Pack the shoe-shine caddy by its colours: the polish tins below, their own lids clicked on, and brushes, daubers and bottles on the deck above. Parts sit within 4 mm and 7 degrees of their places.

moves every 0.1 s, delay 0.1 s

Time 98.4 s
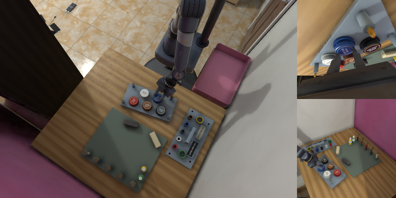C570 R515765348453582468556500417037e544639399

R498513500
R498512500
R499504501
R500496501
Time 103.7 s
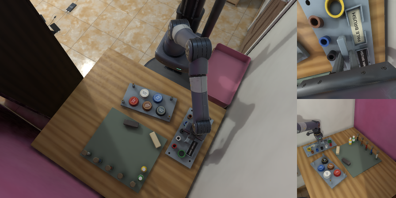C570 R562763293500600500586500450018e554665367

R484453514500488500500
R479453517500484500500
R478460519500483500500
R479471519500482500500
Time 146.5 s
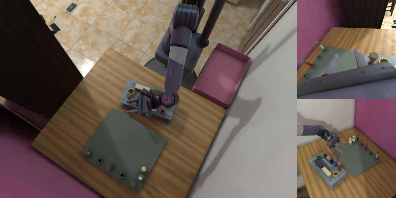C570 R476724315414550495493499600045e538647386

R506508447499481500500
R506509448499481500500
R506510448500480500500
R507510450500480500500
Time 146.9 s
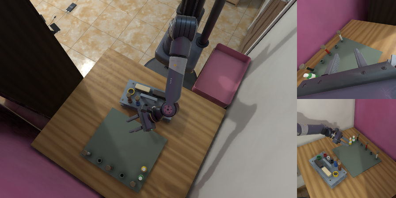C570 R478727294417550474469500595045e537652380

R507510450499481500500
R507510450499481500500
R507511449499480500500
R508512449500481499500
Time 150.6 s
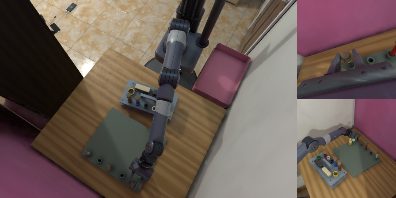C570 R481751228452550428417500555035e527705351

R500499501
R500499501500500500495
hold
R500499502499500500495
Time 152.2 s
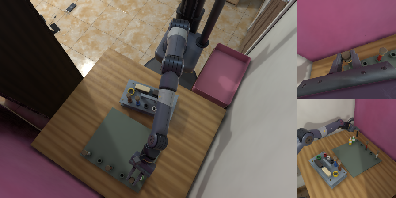C570 R482727236448550430420500560026e529686357

R506483549501511499500
R506492552501513500500
R506497554501515500500
R506498554500515500500
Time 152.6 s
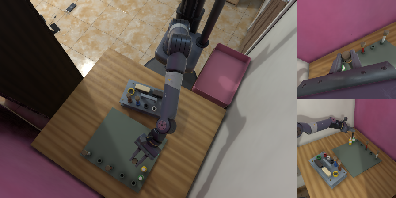C570 R486721260436550442433500574026e536661371

R506499555500516500500
R506500555501516500500
R506501554501516499500
R506500555500517499500
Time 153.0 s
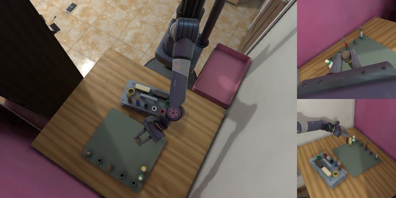C570 R488721281425550456449500586026e540653379

R507501555500517500500
R507502555501516500500
R507502555501515500500
R507503555501514500500
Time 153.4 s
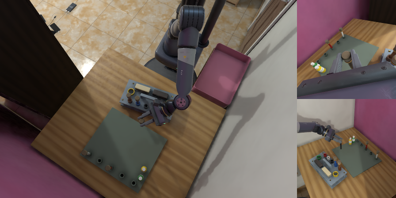C570 R492721304417550475471500596026e544646387

R508506553500513500500
R507510552500513500500
R506512542501510499500
R504513529501506499500
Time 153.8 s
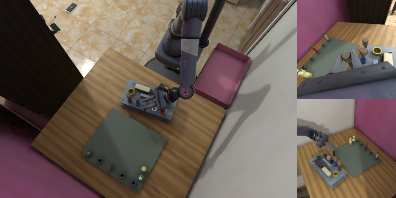C570 R495725327414549490489500599026e546641395

R502511517500504500500
R501505507500502500500
R500501502
hold
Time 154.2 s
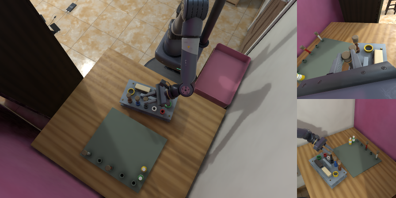C570 R496728333414550494493500600026e547640396

hold
R499501500
R499503501
R500505501
R500505501
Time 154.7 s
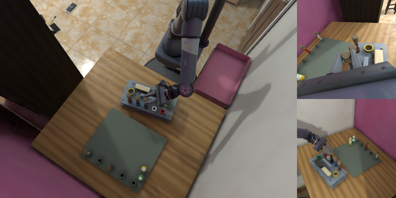C570 R496729333414550494493500600026e547640396

R500505501
R499505502
R499506502
R499506501
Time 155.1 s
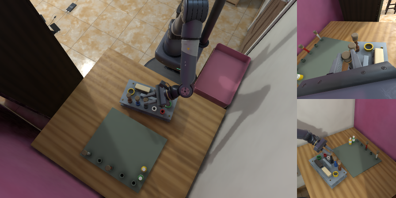C570 R496731333414550494493500600026e547641394

R500505501
R500505501
R500505501
R499505501
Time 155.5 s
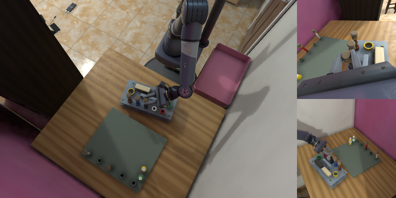C570 R496734333414550494493500600026e547643392

R499505501
R500505501
R500503501
hold
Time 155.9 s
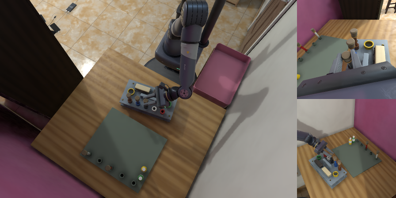C570 R496736333414550494493500600026e547643391

hold
R499500500500500500518
hold
hold
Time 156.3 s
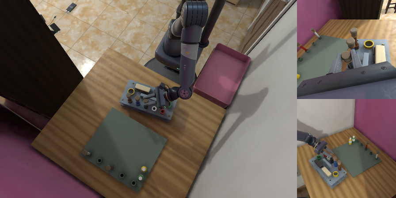C570 R496737333413550494493500600037e547644391

R500499501
hold
hold
R499495501
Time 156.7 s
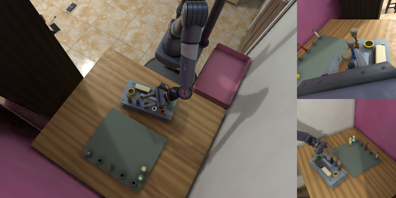C570 R496737333413550494493500600044e547643391

R499484501
R497475496500499500500
R491471484500497500500
R484474471500495500500
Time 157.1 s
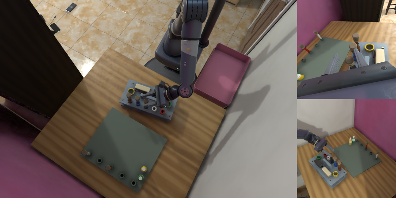C570 R495727330414550492491500600044e546641395

R479484461500492500500
R476495455500490500500
R476504454499489500500
R476508454499488500500
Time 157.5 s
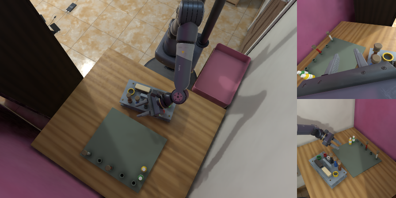C570 R485724311416550481478500598044e541645389

R476510453499487500500
R477511453500486500500
R477512453500486500500
R477512455499487500500
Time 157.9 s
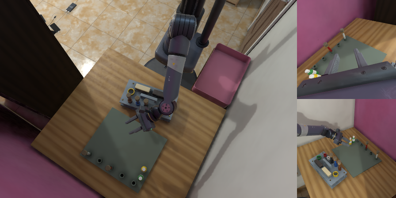C570 R474729290421551466460499592044e535653379

R477513454499487500500
R478514455499487500500
R478515455499487500500
R478516456499489500500
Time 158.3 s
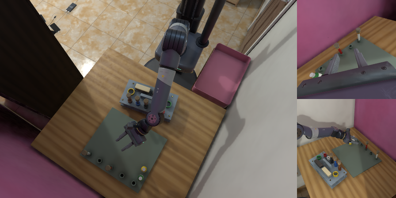C570 R464735270429550451444500583044e527665370

R479517458499490501500
R483517465499492501500
R489516476500495500500
R493513486500497500500
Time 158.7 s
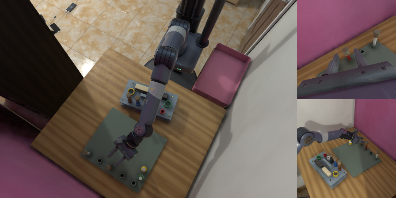C570 R456742254434550444435500576044e520681361

hold
hold
hold
hold
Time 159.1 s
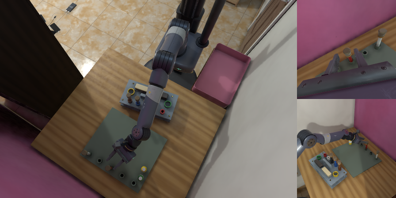C570 R456744253435550443434500575044e519683360

hold
hold
R501499500
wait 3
R495504498
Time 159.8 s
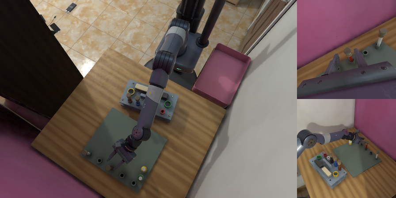C570 R456744253435550443434500575044e520683360

R491509494
R488513492
R488511492
R489510493
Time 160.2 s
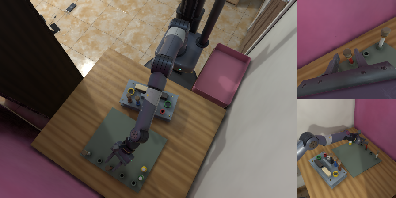C570 R452748249435550443434500575044e517692357

R491508494
R495504497
hold
R500498501
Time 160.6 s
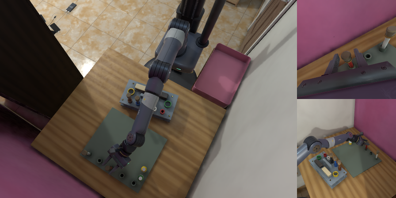C570 R449751247435550443434500575044e516697356

hold
R500499501500500500495
hold
R500499501499500500495
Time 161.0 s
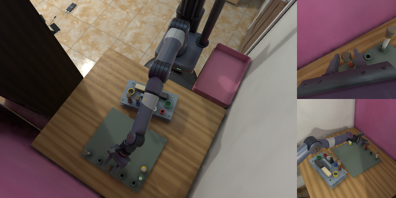C570 R449751247435550443434499575039e516698356

R500499501499500500495
R500499501500500500495
R500499501500500500495
R500499502500500500495
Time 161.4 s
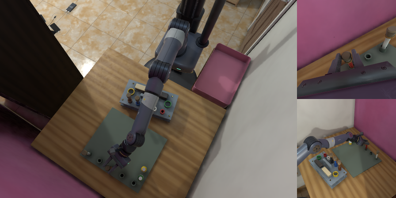C570 R449751247435550443434500575029e516698356

R500499502500500500495
R500499501500500500495
hold
R500497501500500500495
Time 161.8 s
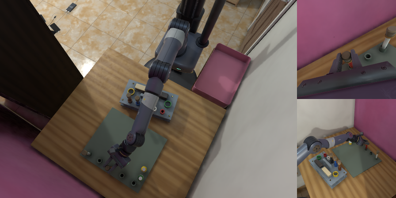C570 R449751247435550443434500575027e516698356

R500490501
R500481501500500500504
R500476501
R501474503
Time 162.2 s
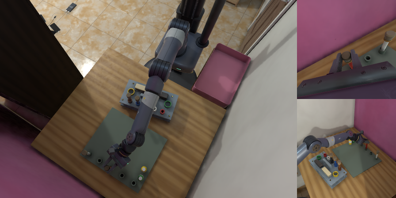C570 R449746247435550443434500575027e516696357

R509477511
R518478520
R527480529
R533483536500500499500
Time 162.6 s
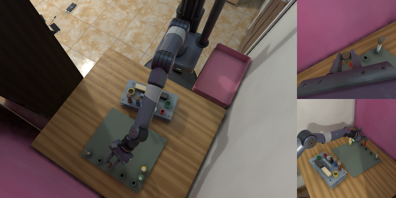C570 R454736253435550443434500575027e518683361

R535487539
R535489540
R536490540
R536491540
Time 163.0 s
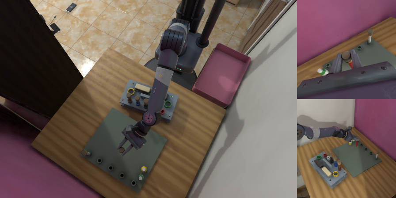C570 R470731269435550442433500575027e527662372

R536491541
R535492540
R536492540
R536492540
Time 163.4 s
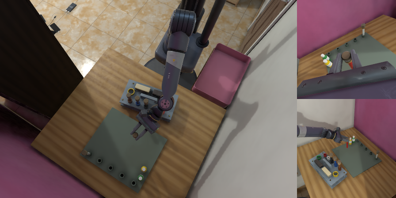C570 R488727289435550442433500575027e538646388

R536492540
R536494540
R537494541
R536496540
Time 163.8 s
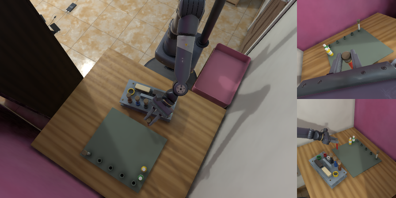C570 R503724304435549442433500575027e543639398

R534501538
R532505536
R524509527
R516512518
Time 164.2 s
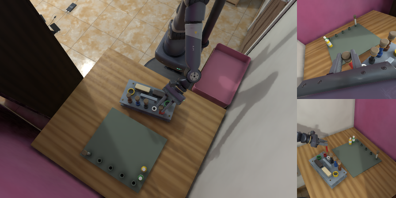C570 R517725320435549442433501575027e549635410

R508509509
hold
hold
hold
hold
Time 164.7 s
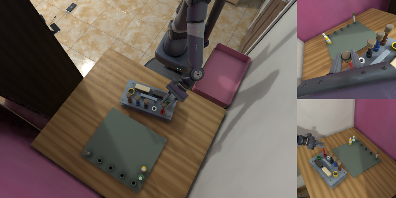C570 R521728323435550442434500575027e551634410

hold
R499500500
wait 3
R499501500
R499503500
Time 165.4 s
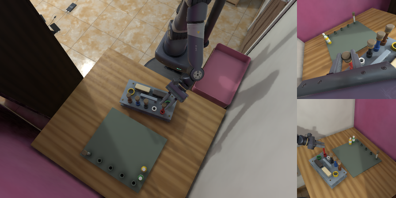C570 R520728323435550442434500575027e551635410

R499504500
R499505501
R499506501
R499506500
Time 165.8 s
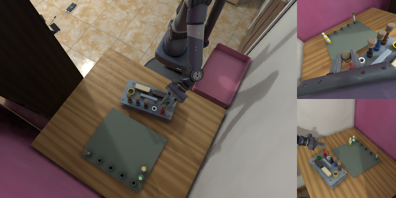C570 R520730323435550442434500575027e551635408

R500505500
R500505501
R499505501
R499505501
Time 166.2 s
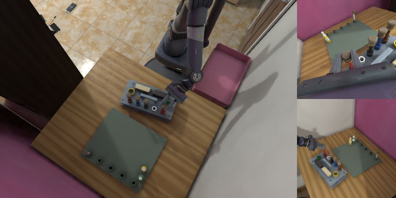C570 R520733323435550442434500575027e551636405

R500505501
R500505501
R499505501
R499505500
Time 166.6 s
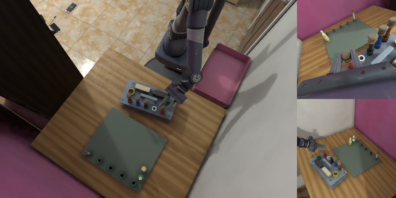C570 R520735323435550442434500575027e552637403

hold
R500501501
hold
hold
